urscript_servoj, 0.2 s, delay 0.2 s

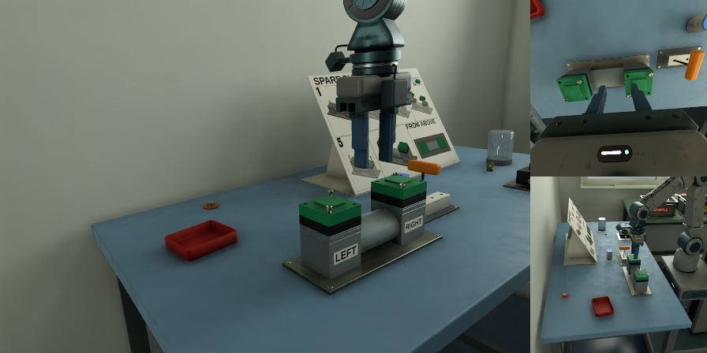R joints -5 3 16 116 -1 60 20, 419 130 144, 0 0 -100, 1 -100 0, 44. Torso joints 430. Base. Camera 44 563 275, 82 -51 -26, -55 -83 -6
servoj([-0.0867, 0.0596, 0.2719, 2.0316, -0.0220, 1.0556, 0.3572])
rq_move(152)
set_torso([0.430])
set_base([0.000, 0.000, 0.0000])

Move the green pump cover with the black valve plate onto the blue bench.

servoj([0.0619, 0.0460, 0.1414, 2.0505, -0.0134, 1.0550, 0.0831])
set_base([0.000, 0.000, 0.0001])
